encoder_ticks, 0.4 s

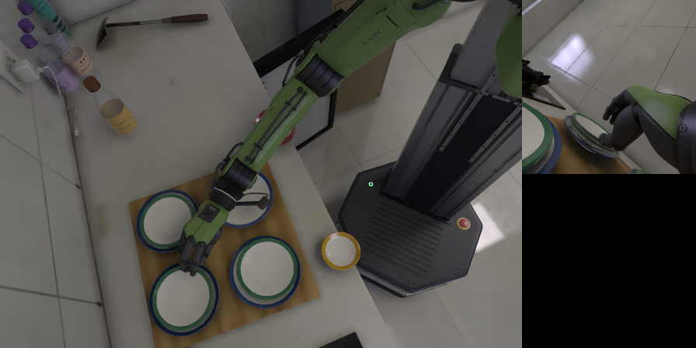R joints 0 33 62 25 33, 552 -432 476, 77 -2 -63, 63 -1 77, 26, tips 15 25 124, 24 66 126, 6 66 125, -10 40 66. Torso joints 794. Base. Camera 570 -157 1254, -31 -29 -90, -48 87 -11
2046,2424,2756,2335,2423,26,15,25,124,24,66,126,6,66,125,-10,40,66,794,0,0,2048

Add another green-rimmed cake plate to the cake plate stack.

1945,2479,3041,2039,2482,24,15,27,125,24,66,125,6,66,125,-10,40,66,794,0,0,2048
